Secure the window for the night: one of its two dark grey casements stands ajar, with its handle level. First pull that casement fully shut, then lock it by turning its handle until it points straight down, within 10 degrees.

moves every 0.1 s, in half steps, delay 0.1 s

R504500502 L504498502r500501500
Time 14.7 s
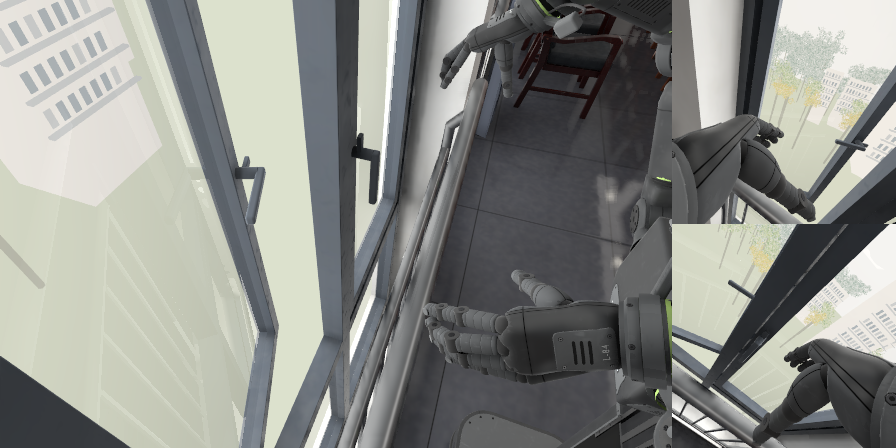C547 R557582401500600500407500537081t513490603i518589604m503590605r489590602l476588586e646571408 L534581303468556576592498539080t513510603i518411604m503411605r489410602l476412586e606593224

L501508498501502503500t500494501i500506501m500506500r500506500l500504502
L495522496505508504500t500489501i500511501m500512500r500512500l500509504
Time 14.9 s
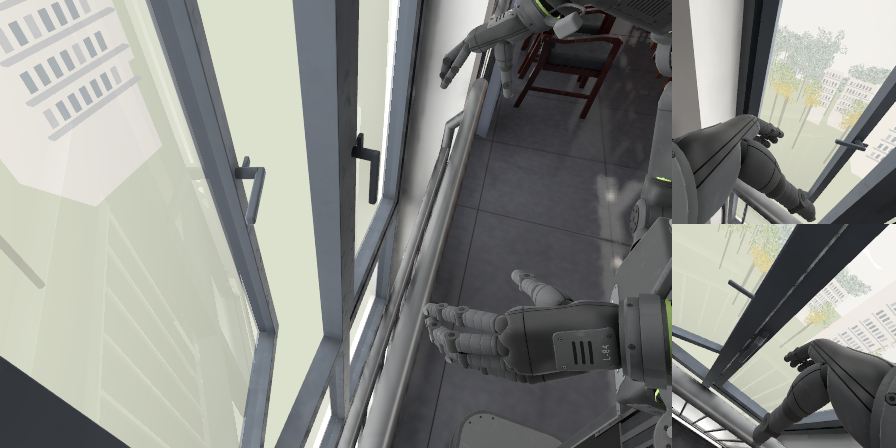C547 R557582401500600500407500537081t513490603i518589604m503590605r489590602l476588586e646571408 L534581303468556576592498539080t513510603i518411604m503411605r489411602l476412586e606593224

R504498500 L485544489507514510500t500488501i500513501m500512500r500512500
L476566485510520516500t500488500i500511500m500512500r500512500l500505503
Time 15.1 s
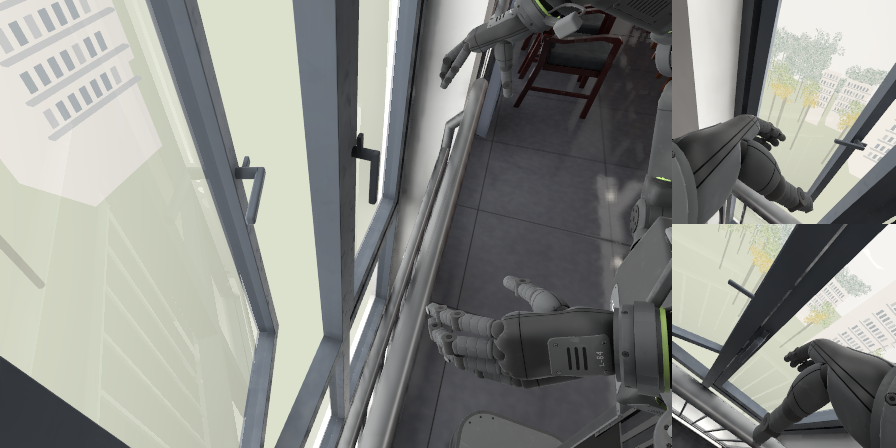C547 R558582402500600500407500537081t513490603i518589604m503590605r489590602l476588586e646571408 L533583303469555578593499537070t513502605i518420606m503419605r489419602l476419589e606595223

L466584482507524523500t500494500i500502500m500501500r500505500l501505502
L462592482504526530500t501478499i500510500m500506500r500504500l501506502
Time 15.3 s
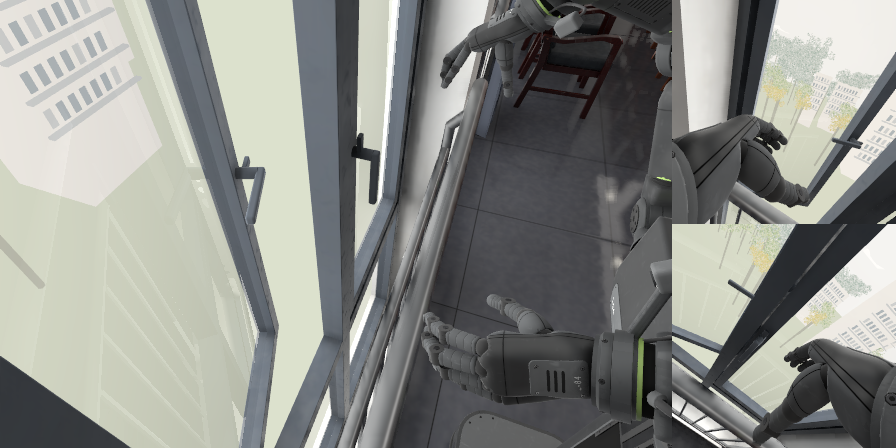C547 R558582402500600500407500537081t513490603i518589604m503590605r489590602l476588586e646571408 L531588301471551581595503532056t513495605i518427606m503426605r490426602l476421590e603601219

L458590490497526536500t500498500i500502500m500503500
L459582499491524538500t501486498i500508499m500506499
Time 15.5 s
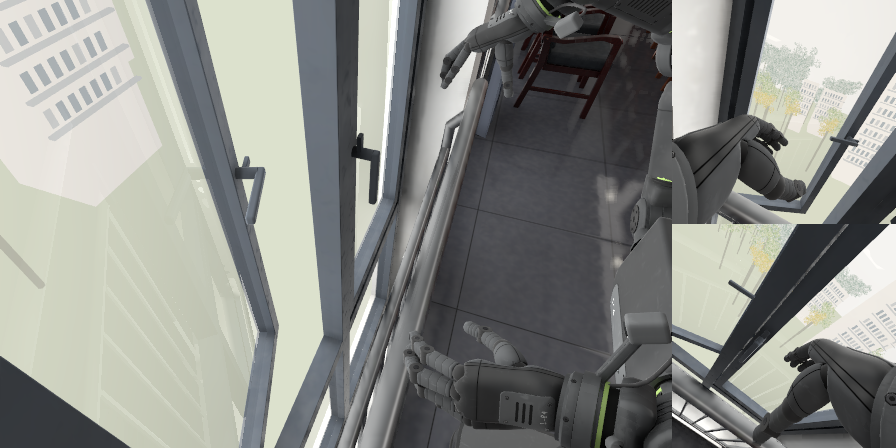C547 R557582401500600500407500537081t513490603i518589604m503590605r489590602l476588586e646571408 L527596299473548584596511525044t513486605i518430606m503427605r490427602l477425591e597613214

L458570509484518539500t499508500i500498500m500501500
L459558517480514539500i500497500
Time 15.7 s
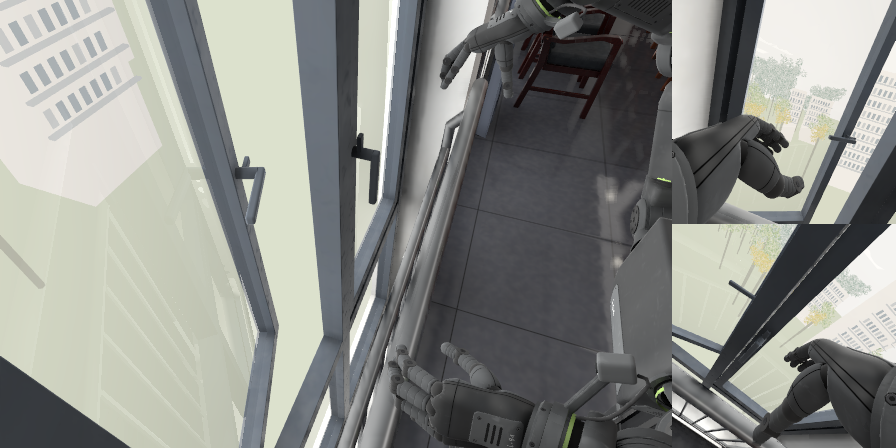C547 R557582401500600500407500537081t513490603i518589604m503590605r489590602l476588586e646571408 L523603299474547584596523517039t513483604i518433605m503430605r490428602l477426592e589628212

L457546522476512537500
L457538526473510534500t500504500
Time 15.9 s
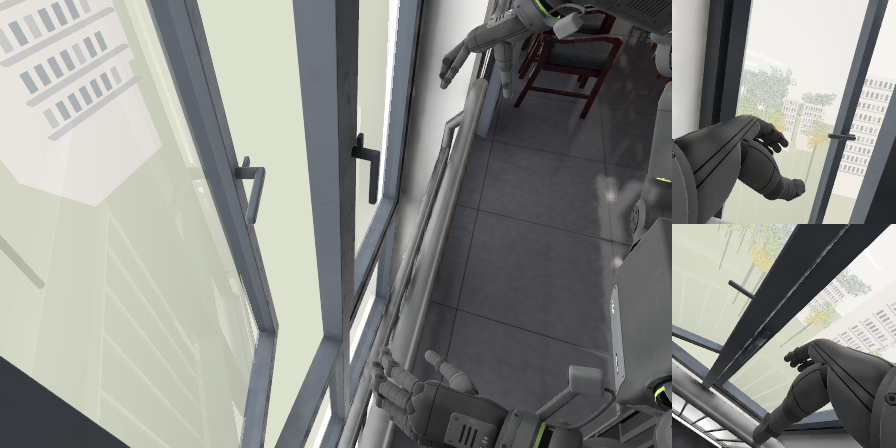C547 R557582401500600500407500537081t513490603i518589604m503590605r489590602l476588586e646571408 L519608300472549582593534512048t512490605i518430606m503429605r490428602l477427592e580642215

L455528530471508531500e468508521
L452520537467506529500e441522541
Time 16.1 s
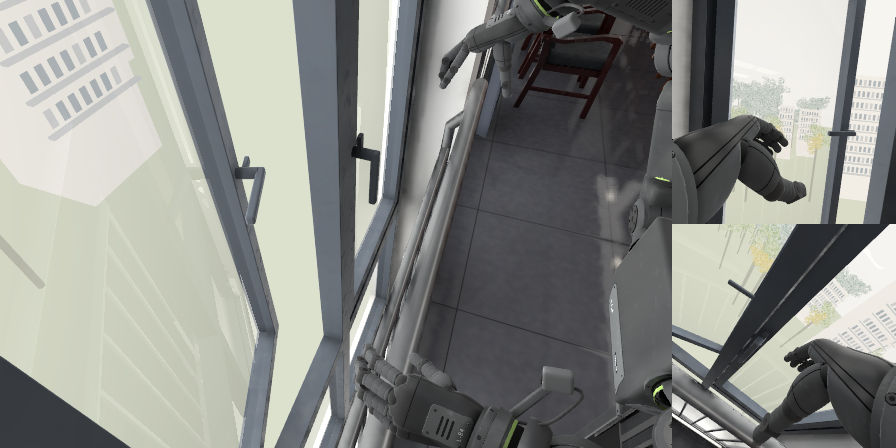C547 R557582402500600500407500537081t513490603i518589604m503590605r489590602l476588586e646571408 L515612302469553579590544506050t512492605i518429606m503429605r490428602l477427592e578646216

L440514554464506525500
L429506578460508519500
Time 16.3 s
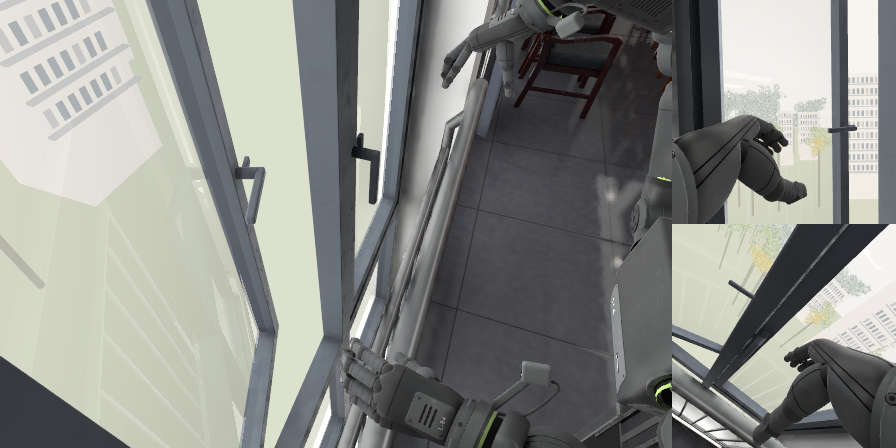C547 R558582401500600500407500537081t513490603i518589604m503590605r489590602l476588586e646571408 L511613305466557575586552500051t512492605i518429606m503429605r490428602l477427592e574647218

L423498597459508512500
L424490613459508508500
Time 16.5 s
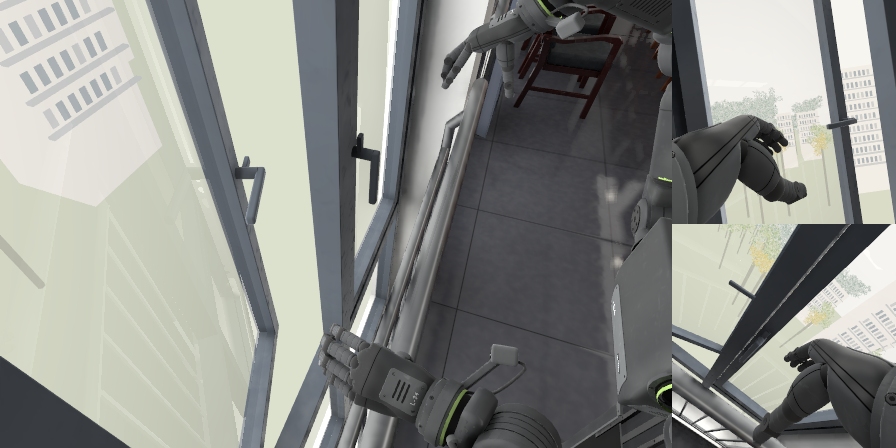C547 R558582401500600500407500537081t513490603i518589604m503590605r489590602l476588586e646571408 L504614311464563569583556491051t512493605i518429606m503429605r490428602l477427592e565651226

L428484619463504503500
Re498502499 L435478622467502500500e426442629
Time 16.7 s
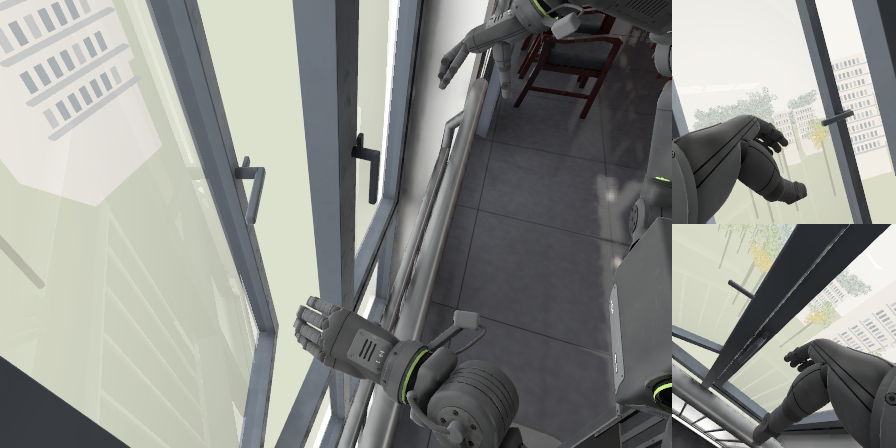C547 R557582401500600500407500537081t513490603i518589604m503590605r489590602l476588586e646571408 L496614320465571561581555483051t512493605i518429606m503429605r490428602l477427592e555651238

Re496502500 L440476622471498500500e444420617
L440474620473494501500e458416620
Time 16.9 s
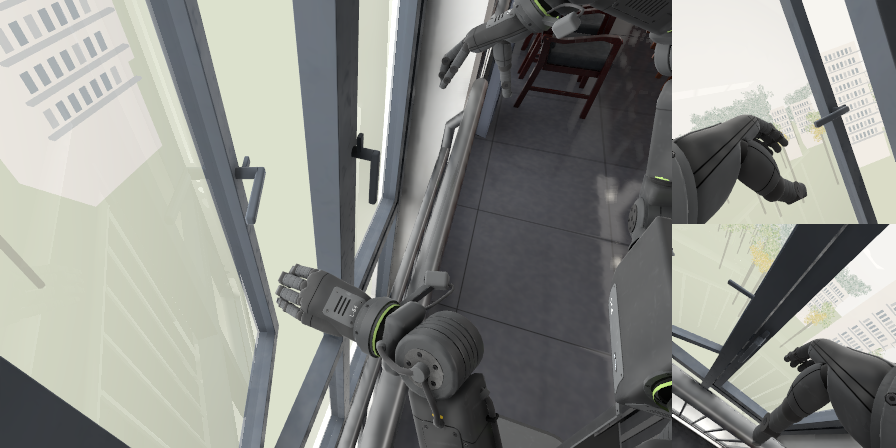C547 R557582402500600500407500537081t513490603i518589604m503590605r489590602l476588586e646571408 L491613330466576555581553477051t512493605i518429606m503429605r490428602l477427592e547647249

Re496500500 L442474621475488502500e468420628
L443474624475484506500e479428642
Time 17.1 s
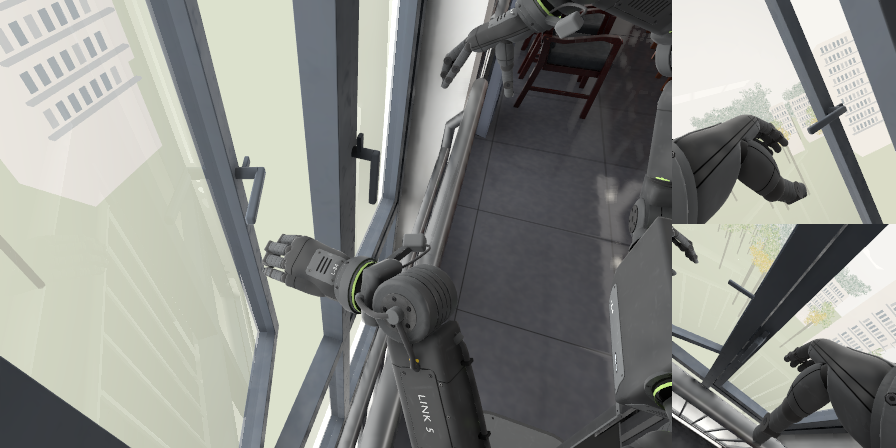C547 R558582401500600500407500537081t513490603i518589604m503590605r489590602l476588586e646571408 L486611340465581548582551473051t512493605i518429606m503429605r490428602l477427592e544640259

L448474623476480509500e492428642
L456476616476478513500e505434639
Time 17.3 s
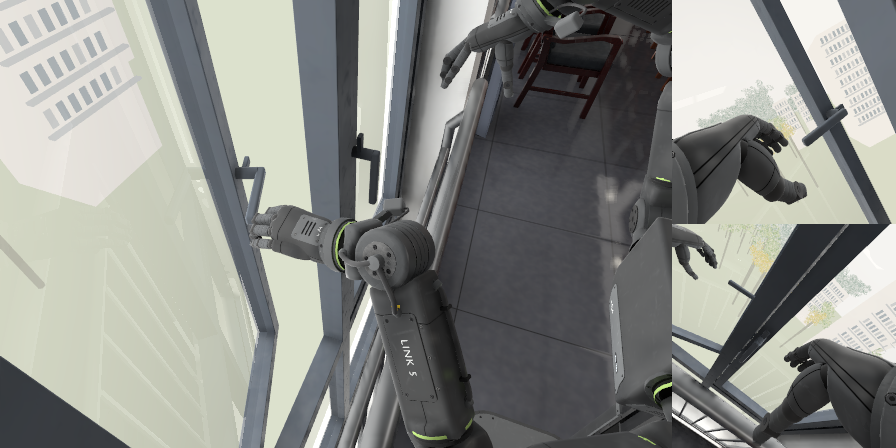C547 R557582401500600500407500537081t513490603i518589604m503590605r489590602l476588586e646571408 L480609350462584540582550473051t512493605i518429606m503429605r490428602l477427592e541633270

L466478594481478513500e513446625
L479482570483482512500e518462601
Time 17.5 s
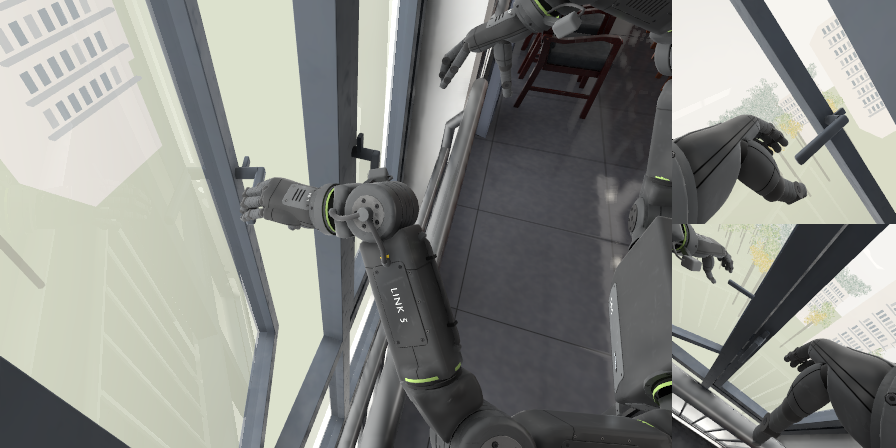C547 R557582402500600500407500537081t513490603i518589604m503590605r489590602l476588586e646571408 L476607360457585531582551474051t512493605i518429606m503429605r490428602l477427592e541627282

L487488542490486508500e516476565
hold
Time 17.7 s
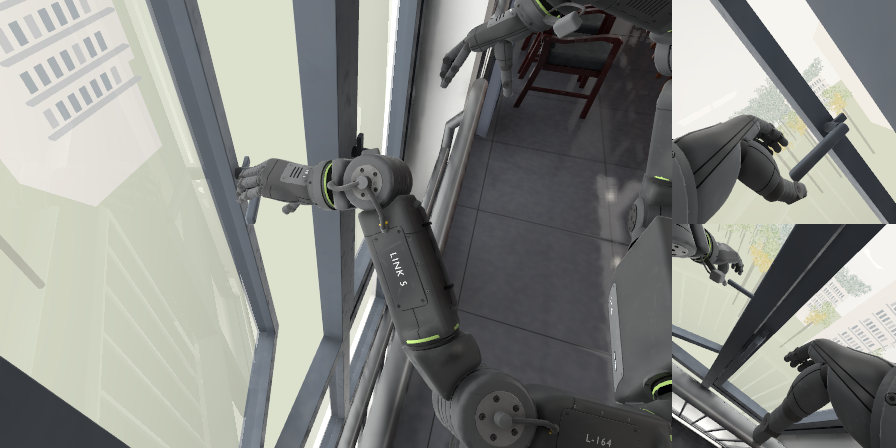C547 R558582402500600500407500537081t513490603i518589604m503590605r489590602l476588586e646571408 L474605366453585524582552475051t512493605i518429606m503429605r490428602l477427592e543623291

hold
L499502497502500501500
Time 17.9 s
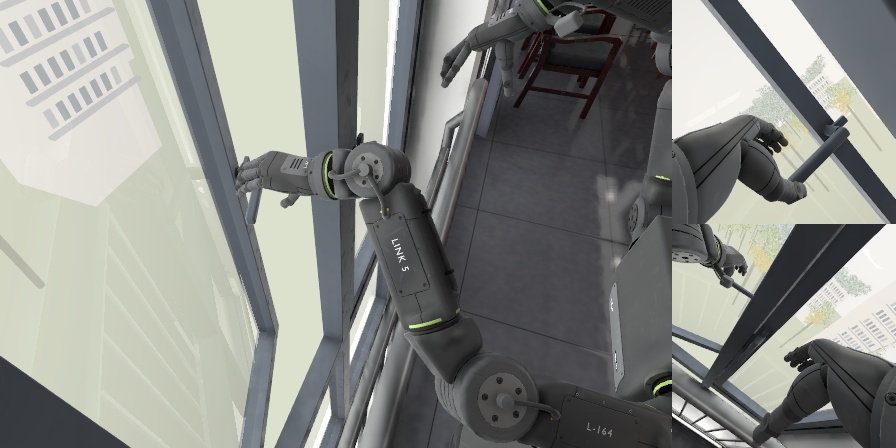C547 R558582402500600500407500537081t513490603i518589604m503590605r489590602l476588586e646571408 L474605368451584522581553477051t512493605i518429606m503429605r490428602l477427592e544621295

hold
hold
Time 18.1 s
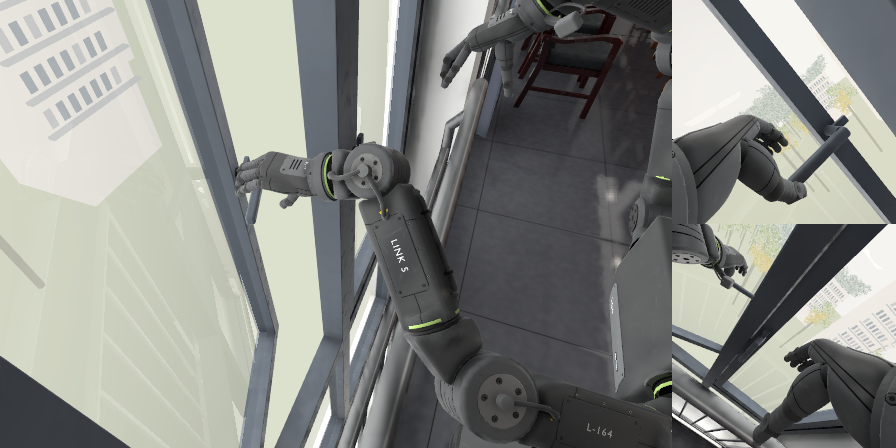C547 R558582402500600500407500537081t513490603i518589604m503590605r489590602l476588586e646571408 L473605368451584522581553477051t512493605i518429606m503429605r490428602l477427592e544621295

L489512504t500497500i500503500m500503500r500503500l500503500
L478526510t500495500i500504500m500505500r500505500l500505500
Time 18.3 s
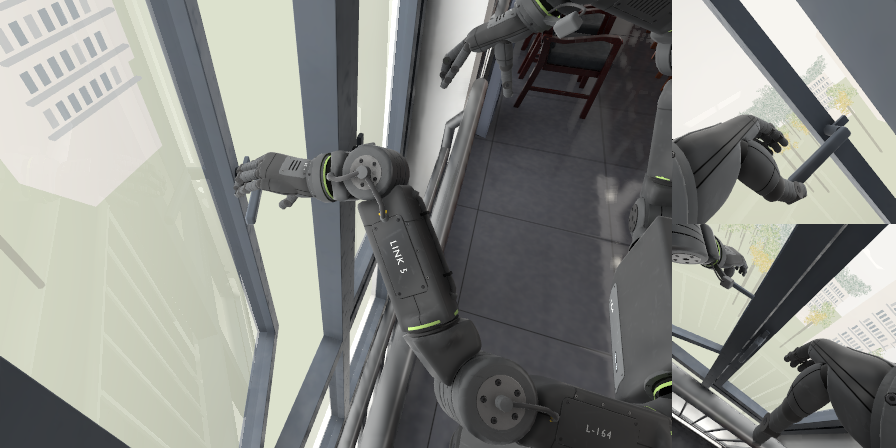C547 R557582402500600500407500537081t513490603i518589604m503590605r489590602l476588586e646571408 L473605368451584522581554477051t512492605i518429606m503429605r490428602l477427592e544622295

L467544514i500505500m500505500r500505500
L464556516502500501500t500496500i500505500m500505500r500505500l499504500
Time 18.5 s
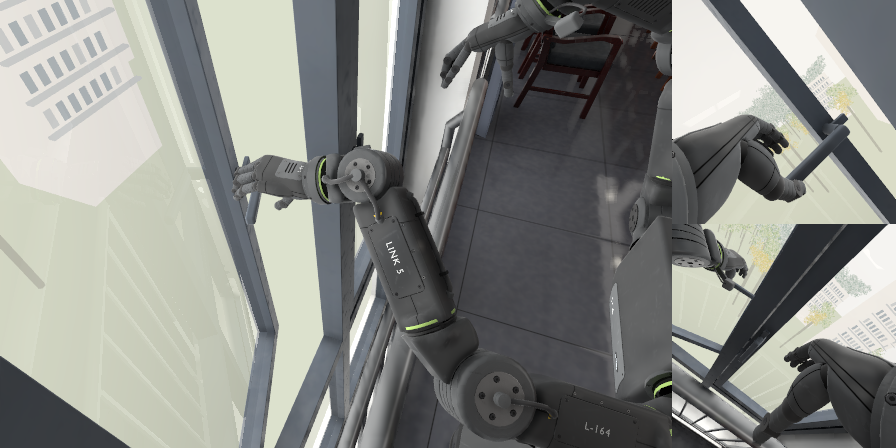C547 R558582402500600500407500537081t513490603i518589604m503590605r489590602l476588586e646571408 L471608369451584523581553477044t513489605i518432606m503433605r490432602l477431592e544622296

L461566517t500496500i500505500m500505500r500505500l500504500
L461570517t500496500i500506500m500505500r500505500l500504500
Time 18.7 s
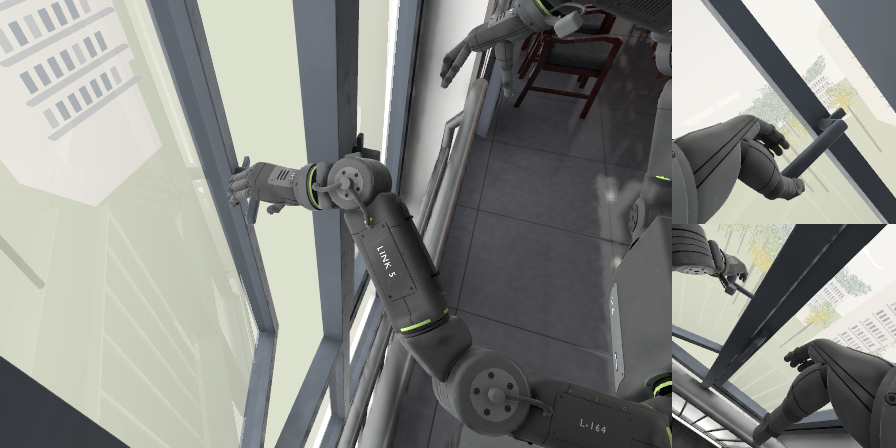C547 R558582402500600500407500537081t513490603i518589604m503590605r489590602l476588586e646571408 L467613370451584523581553477039t513487605i518435606m503436605r490435602l477433592e543624298

L463566514t500496500i500506500m500505500r500505500l500505500
L470560513t500496500i500506500m500505500r500505500l500504500
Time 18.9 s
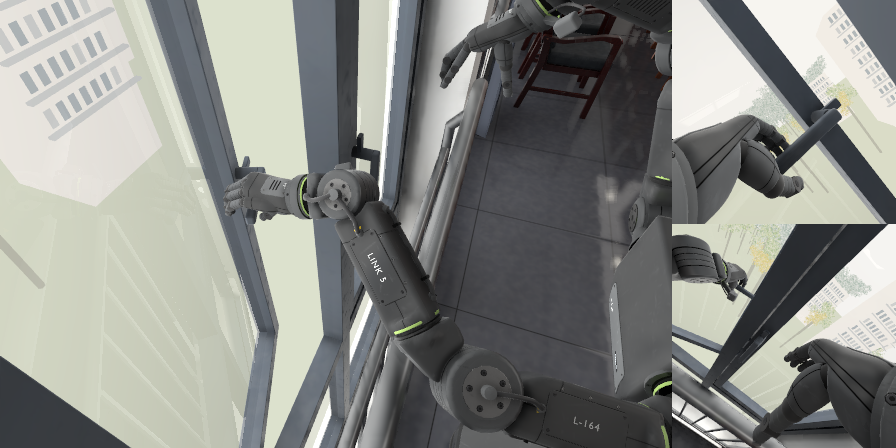C547 R557582402500600500407500537081t513490603i518589604m503590605r489590602l476588586e646571408 L464619372451584523581554477033t513485605i518439606m503439605r490438602l477436592e543627300

L480546511t500495500i500506500m500505500r500505500l500504500
L490532507t500495500i500506500m500505500r500505500l500505500
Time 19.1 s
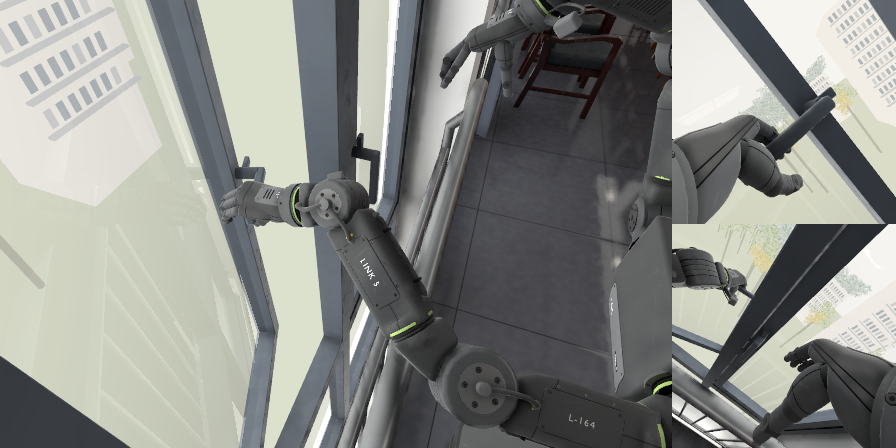C547 R558582402500600500407500537081t513490603i518589604m503590605r489590602l476588586e646571408 L461624373451584523581554477028t513483605i518442606m504442605r490441602l477438592e543630301

L507520499499498497500t500495500i500506500m500505500r500505500l500505500
L523510493497498497500t500495500i500506500m500505500r500505500l500505500
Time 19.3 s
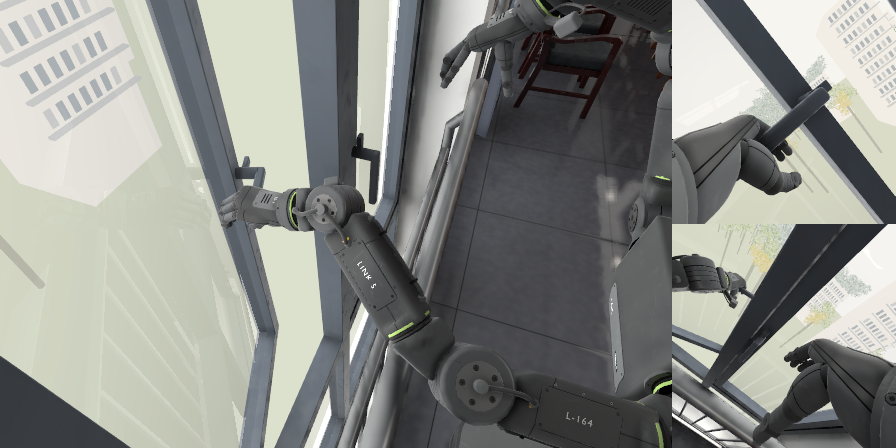C547 R558582402500600500407500537081t513490603i518589604m503590605r489590602l476588586e646571408 L460627374451584523581554477021t513479605i518446606m504445605r490444602l477442592e543631302

L546506486496498494500t500495500i500506500m500505500r500505500l500505500
L562506480495498491500t500494500i500501500m500505500r500505500l500505500
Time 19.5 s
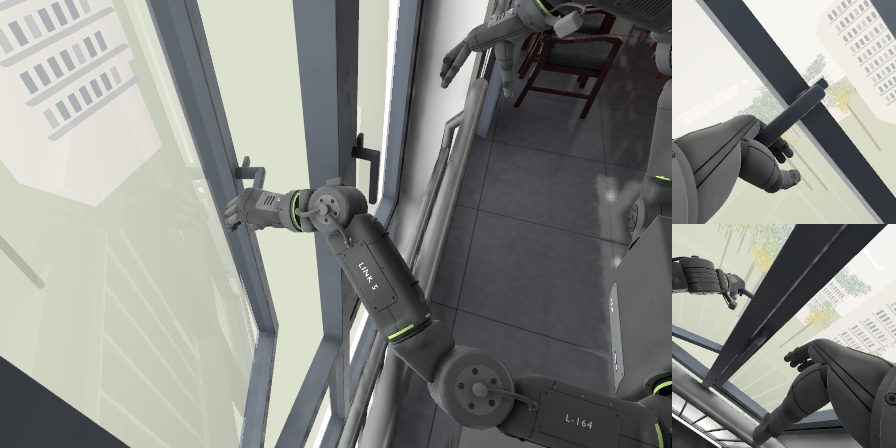C547 R558582402500600500407500537081t513490603i518589604m503590605r489590602l476588586e646571408 L461627373452585522582553477016t513477605i518449606m504447605r490447602l477444592e543632301

L582506476493498490500t500494500i500502499m500506500r500505500l500505500e489510451
L591504469494498489500t500494500m500506500r500505500l500505500e490506449
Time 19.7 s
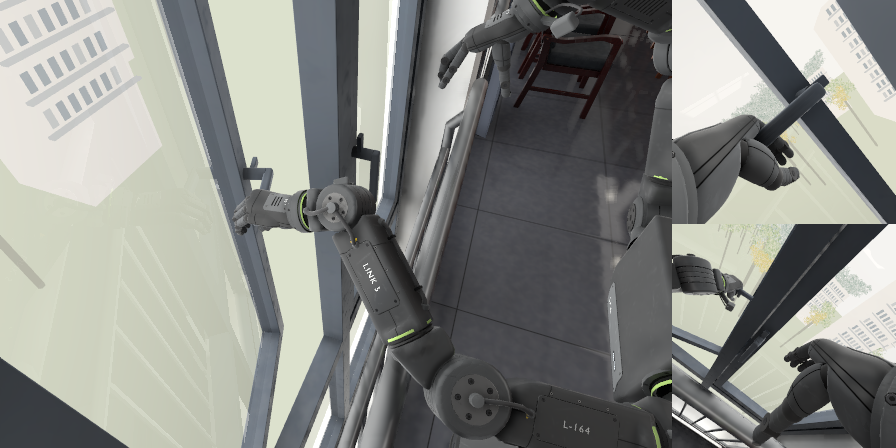C547 R557582402500600500407500537081t513490603i518589604m503590605r489590602l476588586e647571408 L466628372455587520584549477010t513473605i518449606m504451606r490450602l477448592e542633299

L593504466494498489500t500494500m500506500r500505500l500505500e493492444
L592502463492498488500t500494500r500505500l501500500e497478439
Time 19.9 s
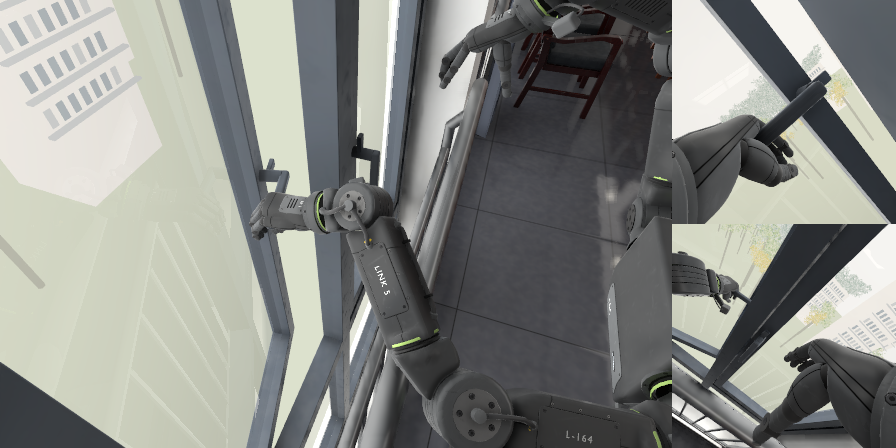C547 R557582402500600500407500537081t513490603i518589604m503590605r489590602l476588586e647571408 L473628369458589519586546477005t513470605i518448606m504455606r490454602l477451592e541633294

L588502461492498488500m500501500r500504500l501500500e502458437
L586502460492498488500t501490496i500507498m500502498l500501500e510438436
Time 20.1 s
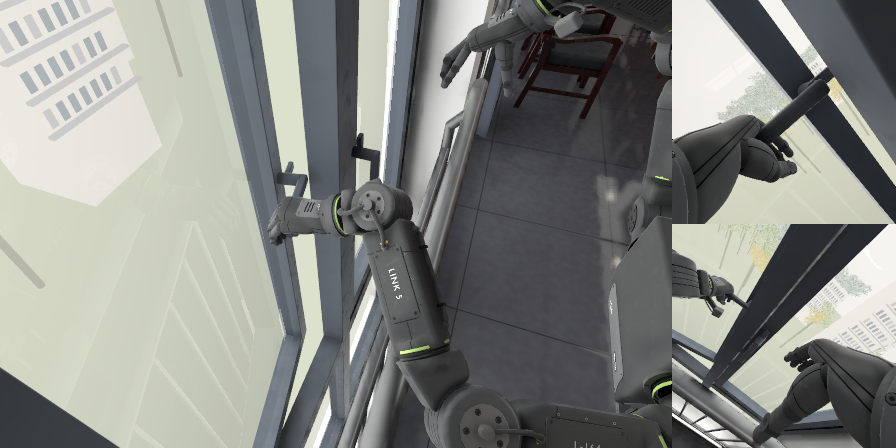C547 R558582401500600500407500537081t513490603i518589604m503590605r489590602l476588586e647571408 L480628366461591517588542476000t513466605i518449606m504458606r490457603l477451592e541631289

L582502461492498488500t503477488i499514495m500506496r501504498l500502499e517428435
L577502461492498490500t505467476i499520490m501510493r501506497l501503499e520430441
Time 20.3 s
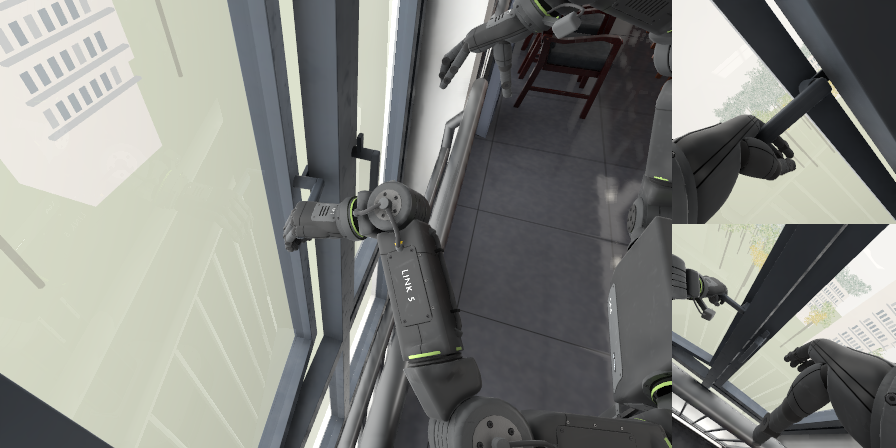C547 R557582402500600500407500537081t513490603i518589604m503590605r489590602l476588586e647571408 L485628364464592515589539476000t513463604i518450605m503458605r489457603l477451592e541627284

L568502463493498490500t505471479m501509495e522438453
L559500468495498491500t504482488i500515494m501505498r500502499l500501500e520450461
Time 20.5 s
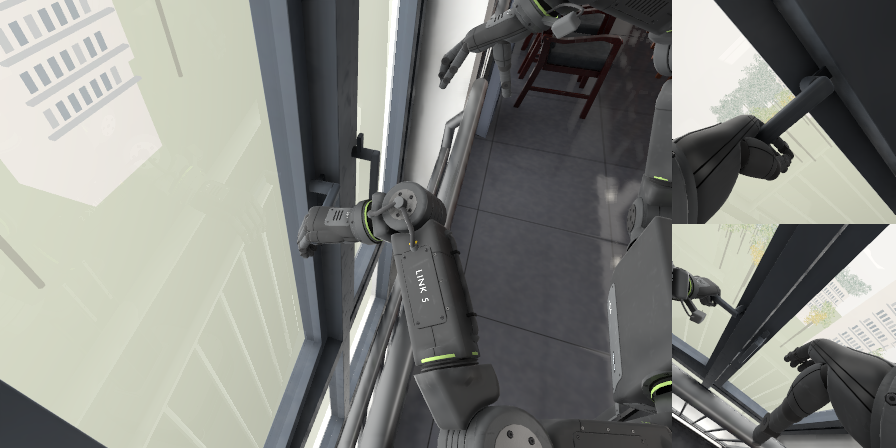C547 R557582402500600500407500537081t513490603i518589604m503590605r489590602l476588586e647571408 L491628361467593513590536475000t513456600i517452605m503461603r490460601l477453591e543621278

L547500475t503492494i501511496m501501500r500499500e517462473
L535500481497498497500t501500499i500506499m500499501r500498501l500499500e513474482
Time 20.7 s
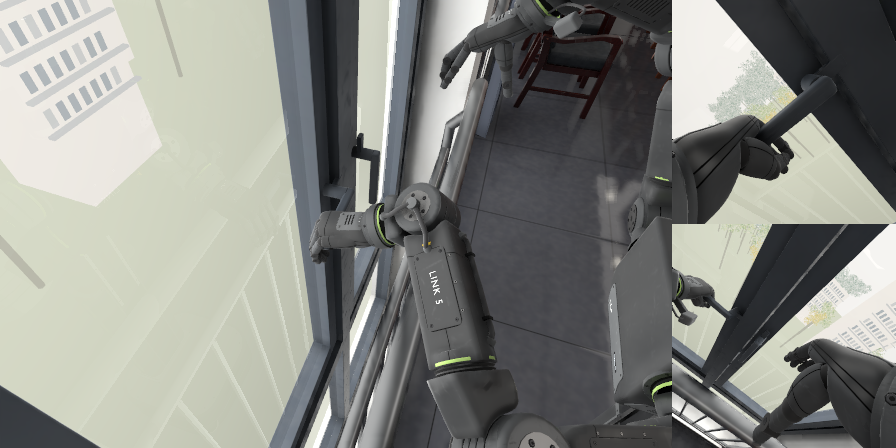C547 R558582401500600500407500537081t513490603i518589604m503590605r489590602l476588586e647571408 L497629357470595511591532475000t513453599i519453605m503463602r490462600l477454591e545616275

Lt499509503i498499501m500497502r500498501e509482491
Lt499509503i499499501m500497502r500499501
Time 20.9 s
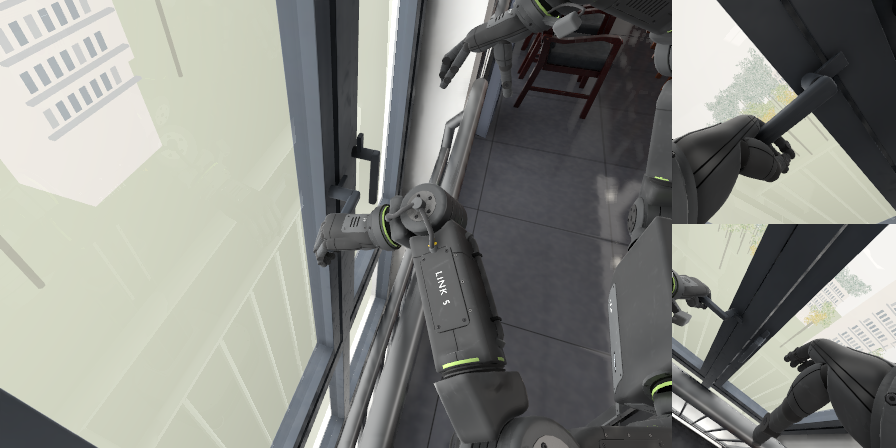C547 R557582402500600500407500537081t513490603i518589604m503590605r489590602l476588586e647571408 L498629356472595510592530475000t513455599i519452605m504463603r490458602l477454591e546613273

hold
L517498492503498503500l500499500
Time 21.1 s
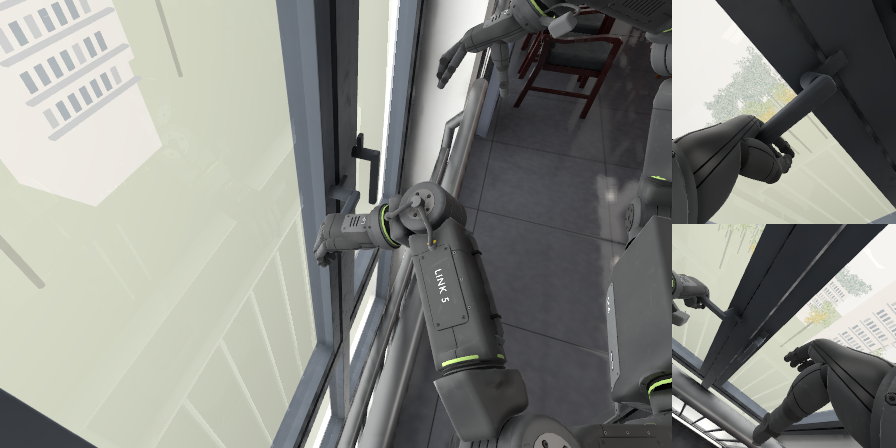C547 R557582402500600500407500537081t513490603i518589604m503590605r489590602l476588586e647571408 L498629356473596509592529474000t514458600i519451606m504462603r490457602l477453591e547612272

hold
Lr500502499
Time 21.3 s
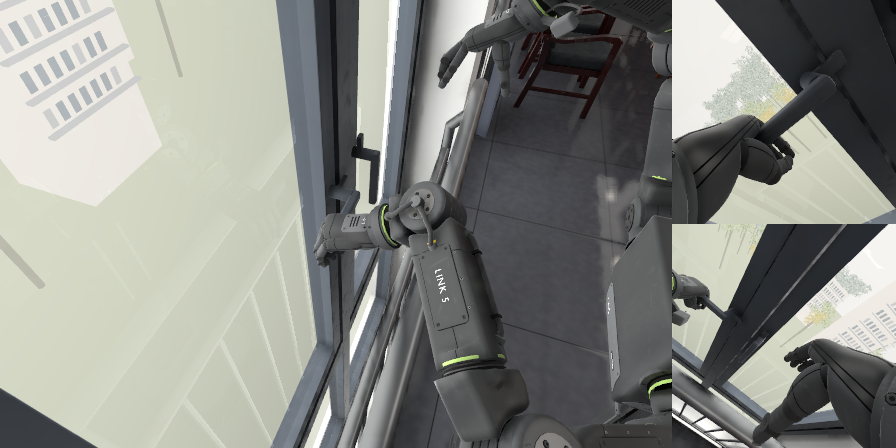C547 R557582402500600500407500537081t513490603i518589604m503590605r489590602l476588586e647571408 L499629356473596509592528474000t514459600i519451606m504462603r490456603l476453591e547612272

L511506496507496503500
L504520502518496499500r500502499l501499500e497510492
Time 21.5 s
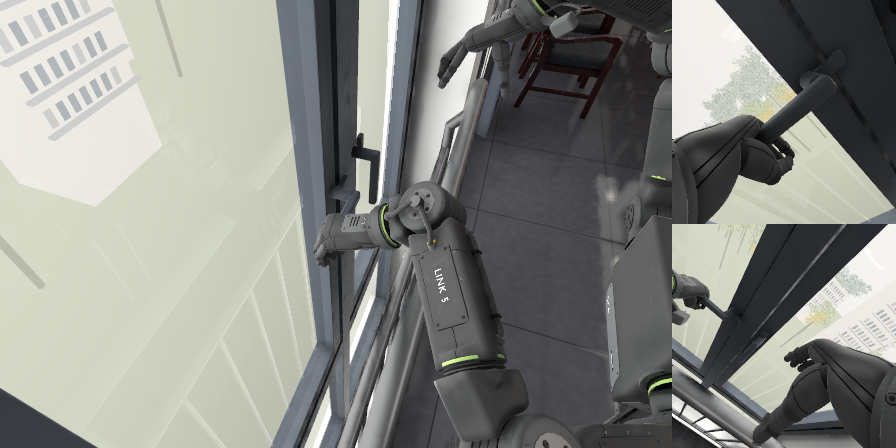C547 R557582402500600500407500537081t513490603i518589604m503590605r489590602l476588586e647571408 L499629356474596509592528474000t514460601i519451606m504462604r489456603l476452591e547612272

L501534507528496495500e498512486
R506498496 L505544513535496490500i499501499e496518480
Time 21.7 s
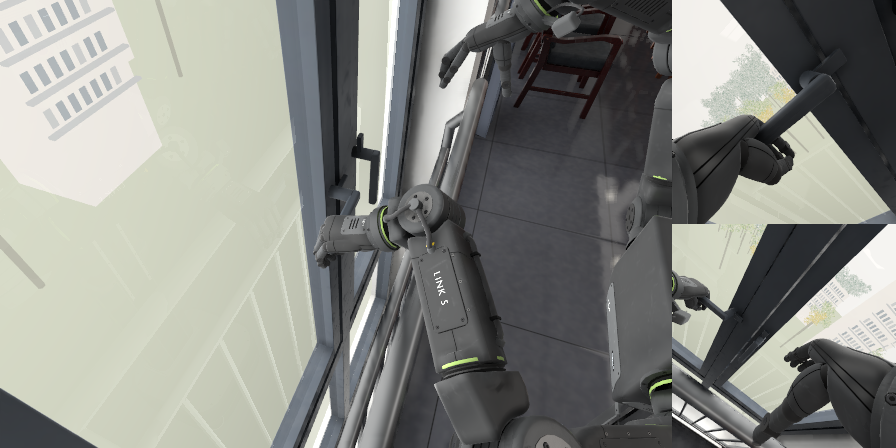C547 R557582402500600500407500537081t513490603i518589604m503590605r489590602l476588586e647571408 L499630357475596513593528476000t514460601i519451606m504462604r489456602l477452591e547612272

L507548519541496488500r500501500l500499500e492530479
L512550523544496485500t498503502i500501500
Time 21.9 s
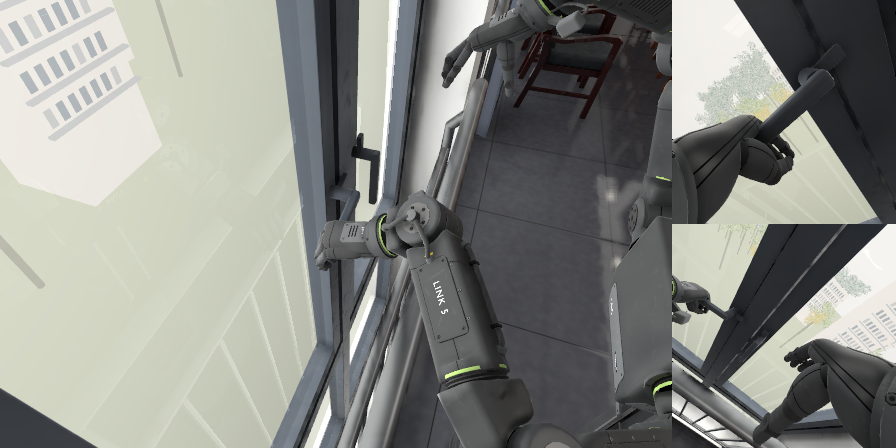C547 R558582402500600500407500537081t513490603i518589604m503590605r489590602l476588586e647571408 L499633358478595522594527479000t514460601i518451605m504462604r489456602l477451591e547613270

L513548528545496483500i500502500
L516544532543496482500l500499500
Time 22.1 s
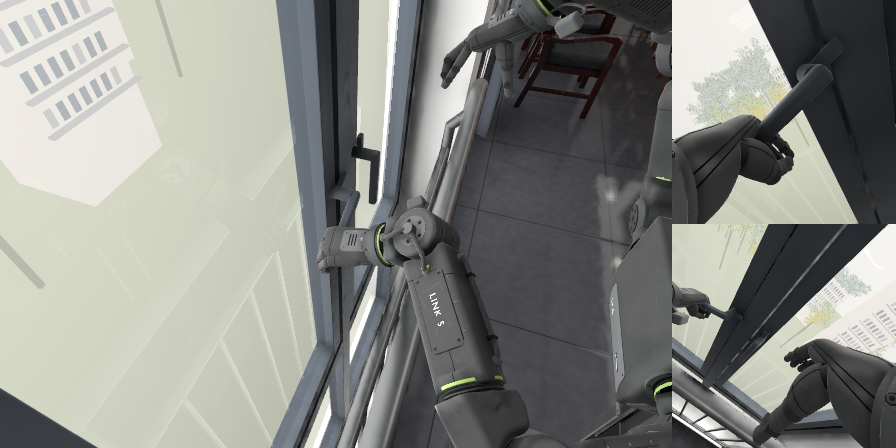C547 R558582402500600500407500537081t513490603i518589604m503590605r489590602l476588586e646571408 L500637361482592534595525483000t514460601i518451606m504462604r489456602l477451591e546615269

L518540537543496482500
L519538540543498482500t498503501
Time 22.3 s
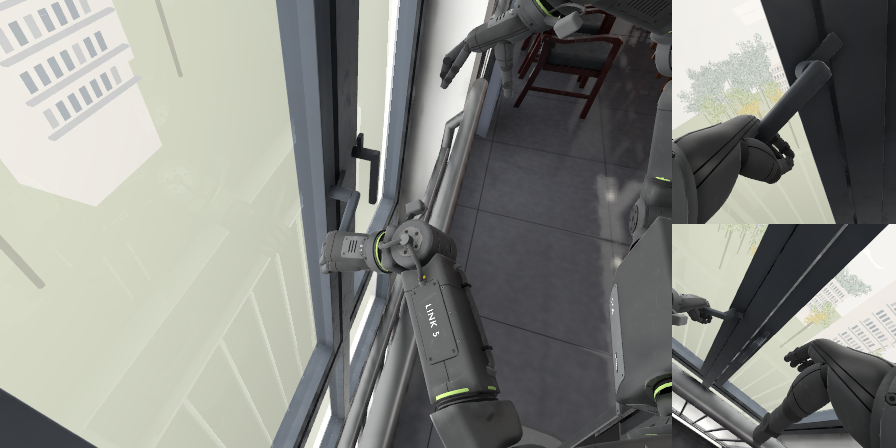C547 R558582401500600500407500537081t513490603i518589604m503590605r489590602l476588586e646571408 L501640364486588545597522486000t514460602i518452606m504461604r489456603l477450591e545619267

L521534545544498481500l500499500
L522532548542498480500e489542506
